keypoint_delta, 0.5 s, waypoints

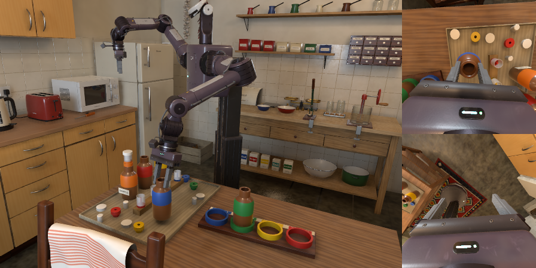R -496 151 1775, 0 100 0, -33 0 94, 110. L -133 476 934, -17 96 -23, -80 0 59, 39. Base. Camera 646, 1 29 96, 100 -3 0

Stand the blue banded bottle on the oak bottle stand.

R502500502499499499499500499 L674467559530502469532502525 B500500500
